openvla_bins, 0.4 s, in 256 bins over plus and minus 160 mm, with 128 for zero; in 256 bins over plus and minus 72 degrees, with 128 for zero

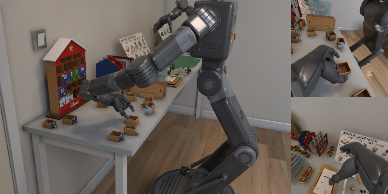R 116 -446 1892, -20 97 -14, -94 -15 32, 96, tips 15 -12 123, 21 106 124, 4 106 125, -13 107 122, -28 104 102. L -76 72 1303, 66 75 4, -32 33 -89, 43, tips 15 -7 124, 15 -87 125, 6 -44 74, -10 -40 66, -22 -39 60. Base. Camera 587, 3 -93 -35

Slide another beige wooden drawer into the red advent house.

128 128 128 128 128 128 255 128 128 128 128 128 128 128 128 128 128 128 128 128 128 128 128 129 129 128 128 128 103 128 125 128 128 131 128 128 128 128 128 128 128 128 128 128 128 128 128
